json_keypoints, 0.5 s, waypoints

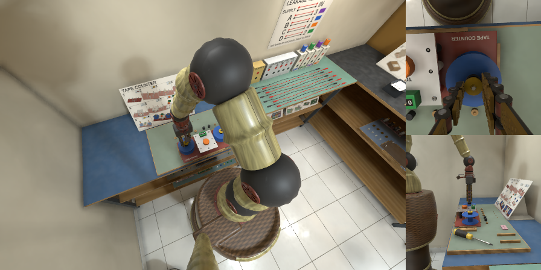R 442 58 919, 0 0 -100, 10 99 0, 27. Camera 34 161 1728, 43 -23 -87, -47 -88 0
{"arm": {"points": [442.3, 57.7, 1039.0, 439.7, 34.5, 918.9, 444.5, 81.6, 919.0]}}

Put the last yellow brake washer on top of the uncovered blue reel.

{"arm": {"points": [442.5, 58.4, 1032.4, 441.0, 37.5, 912.5, 445.1, 78.8, 912.4]}}
